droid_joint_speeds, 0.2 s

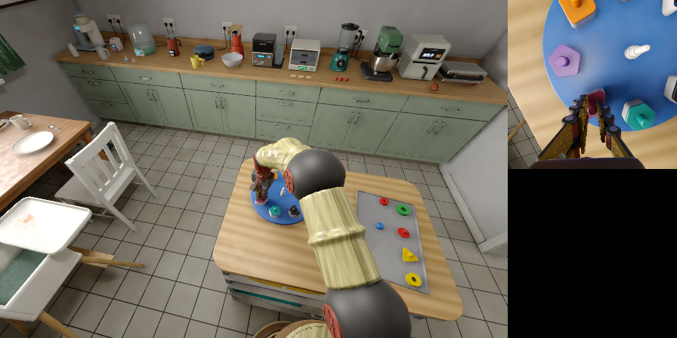R joints -33 37 24 73 0 45 43, 602 374 65, 1 0 -100, -17 -99 0, 14. Torso joints 307. Base. Camera 53 223 915, 62 22 -75, 33 -94 0

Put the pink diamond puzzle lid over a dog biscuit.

[0.00, 0.00, 0.00, 0.00, 0.00, 0.00, 0.00, 0.77, 0.000, 0.000, 0.000, 0.00]
